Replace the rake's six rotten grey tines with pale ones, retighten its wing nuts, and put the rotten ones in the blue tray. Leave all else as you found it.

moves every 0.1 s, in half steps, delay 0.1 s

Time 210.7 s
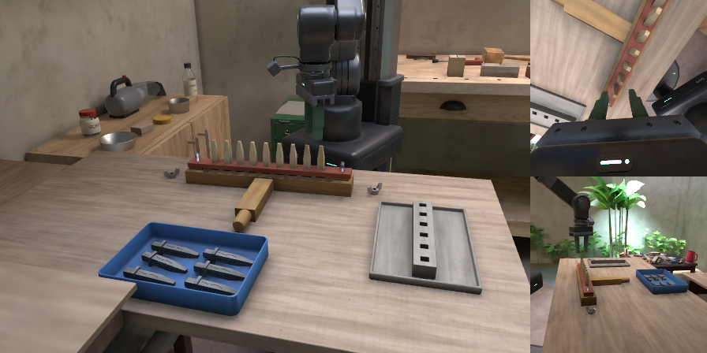C524 R529581487499600500462500592036e547459552

R620508470501432498500
R615518473501436498500
R591552477501448498500
R562582484499464498500
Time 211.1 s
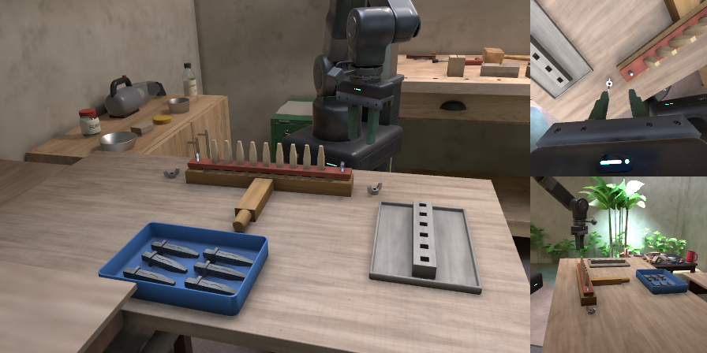C524 R553586481499600500425499566036e554461545

R531588492499482498500
R509572498
R499542502
hold
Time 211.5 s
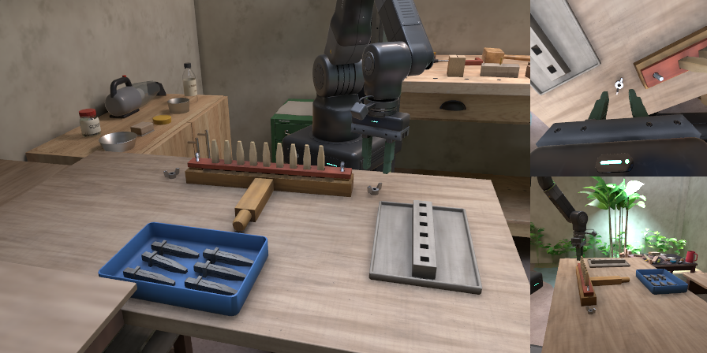C524 R557601480500600500420500560036e559466532

hold
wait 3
R498500501
hold
R497500503
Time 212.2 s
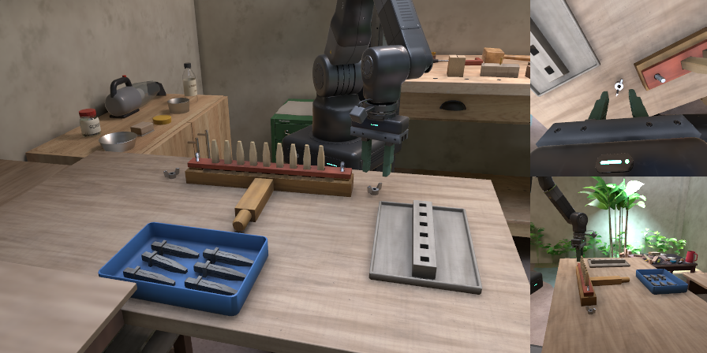C524 R557601480500600500420500560036e559466532

hold
hold
hold
R500530500
R500558500
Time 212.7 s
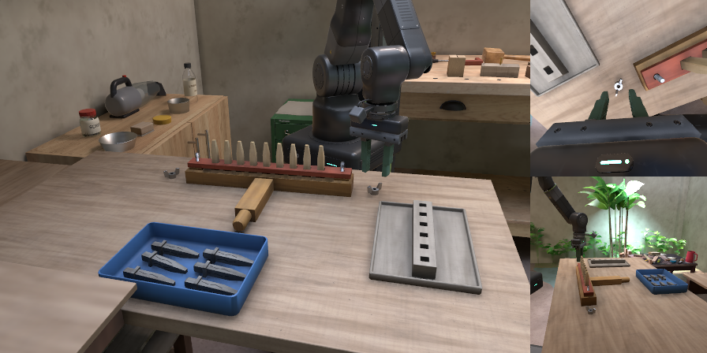C524 R557602480500600500420500560036e560467530

R499560502
R498542501500498500500
R498520501
hold
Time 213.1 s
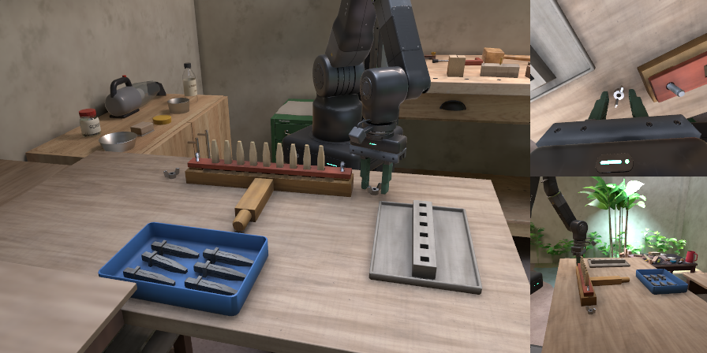C524 R556613480500600501420499560036e562472521

hold
hold
hold
R499500502500500500464
hold
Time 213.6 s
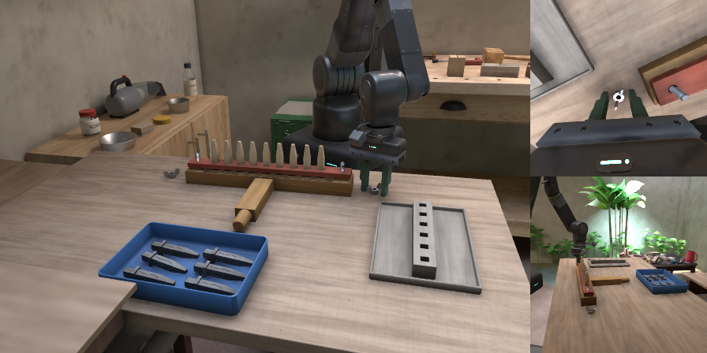C524 R557613480500600500420500560036e562472521

hold
hold
hold
hold
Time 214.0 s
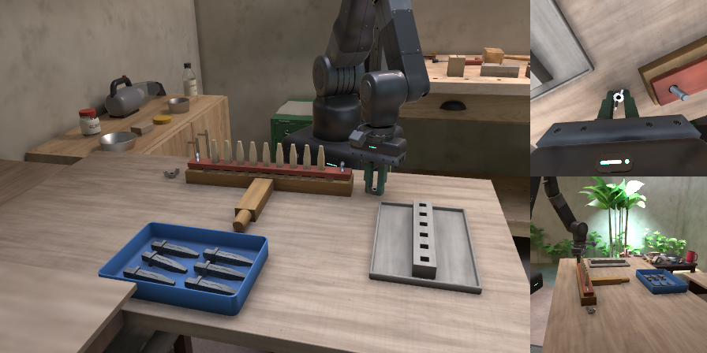C524 R557613480500600500420500560017e562472521

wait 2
R499468502500492500500
R499436502500484500500
R495410503498476499500
R484404506500468500500
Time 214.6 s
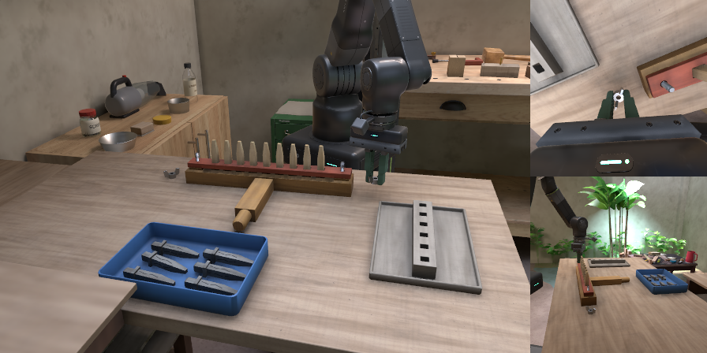C524 R556602480500600500414500550017e559466532

R451424514502456501500
R423458518502450501500
R423486517500458500500
R443502513500472500500
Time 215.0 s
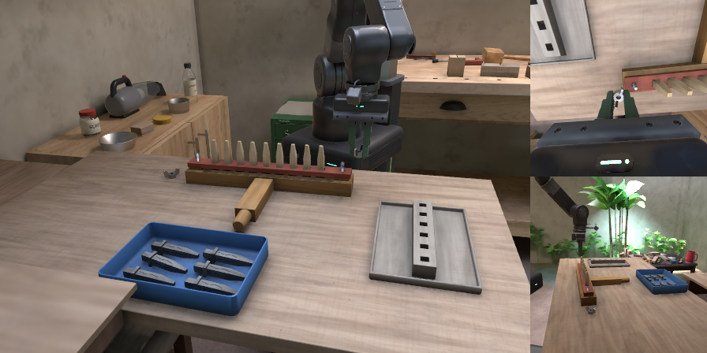C524 R543591483500600500402500520017e552462543

R466512510499484502500
R484514506499492502500
R493508502
hold
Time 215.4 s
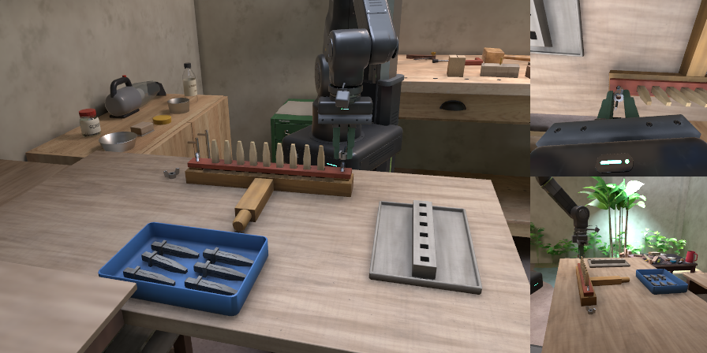C524 R539593484500600500401500512017e550462541

R499500502500500500500
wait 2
R499506502
R499514502
R499518502
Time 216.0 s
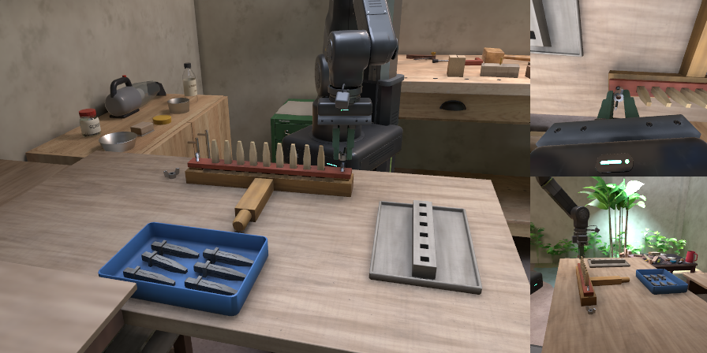C524 R539594485500600500401500512017e551462540

R499518502
R499518502
R499516502
hold
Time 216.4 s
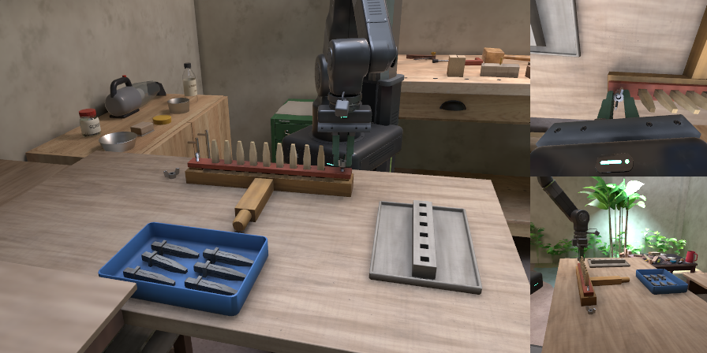C524 R539598485500600500401500512017e551464536

R499502502
hold
hold
R499500502500532500500
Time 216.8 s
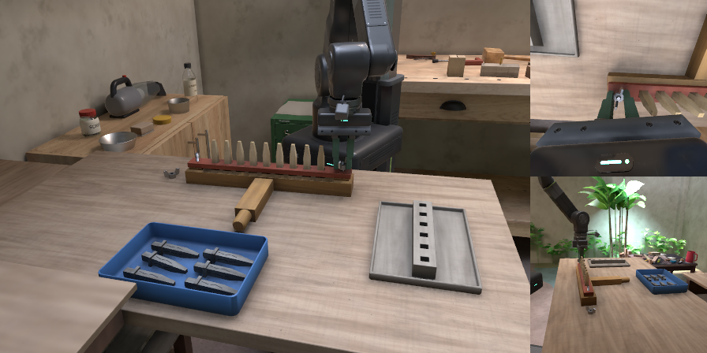C524 R539599485500600500401500512017e551464535

R499500502500570500500
R499500502498596499500
R499500502498610499500
R498500501500616500500
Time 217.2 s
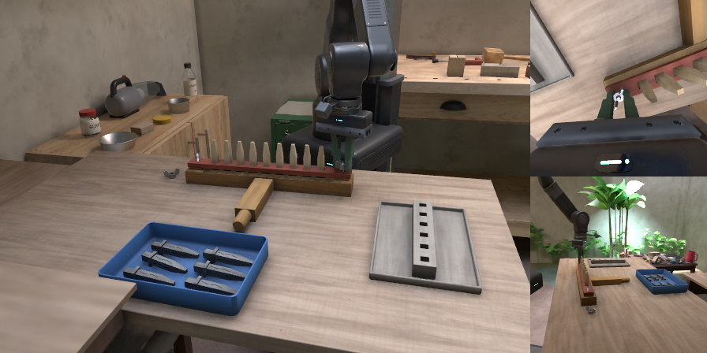C524 R539599485500600500429500570017e551464536

R499500502500618500500
R499500502500618500500
R499500502500618500500
R499500502500618500500
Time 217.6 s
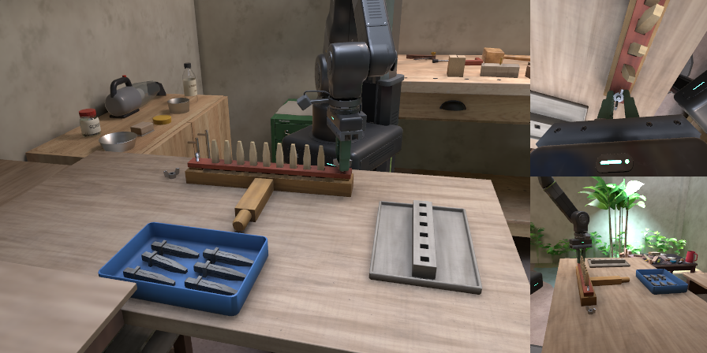C524 R539599485500600500509500600017e551464535

R499500502500618500500
R498500501498618499500
R498500499498618499500
R498500499500618500500
